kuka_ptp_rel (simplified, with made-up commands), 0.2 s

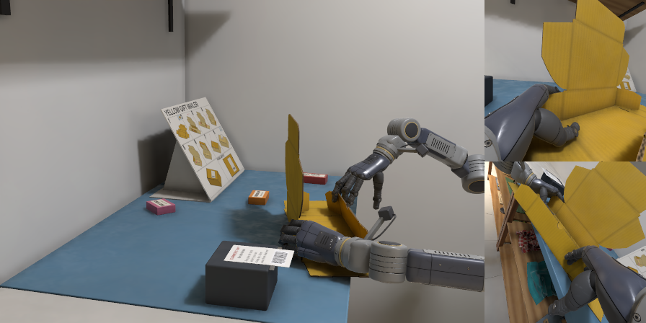R joints 46 49 -61 95 55 -71 -14, 541 -139 858, 12 7 -99, 73 66 14, 91, tips 15 -6 124, 23 104 125, 10 96 127, -20 113 117, -30 93 108. L joints 33 33 -41 64 99 -33 -34, 663 120 838, 37 -78 -51, -86 -8 -50, 48, tips 25 -24 123, 22 -91 125, 4 -84 125, -12 -84 122, -27 -83 109. Torso joints 493. Base. Camera 559 1208 1253, 22 -95 -21, -97 -23 1

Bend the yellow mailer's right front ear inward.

R: PTP_REL {A1 0.28, A2 1.62, A3 1.45, A4 0.84, A5 1.78, A6 -2.04, A7 0.01}
R: GRIP(96.0)
R: SET_middle({middle_x 2.7, middle_y 1.5, middle_z -2.1})
R: SET_ring({ring_x 0.7, ring_y -6.5, ring_z -0.3})
R: SET_little({little_x 0.9, little_y 1.0, little_z -0.8})
L: PTP_REL {A1 0.21, A2 -0.17, A3 -0.12, A4 0.39, A5 -0.23, A6 0.01, A7 0.20}
L: GRIP(60.5)
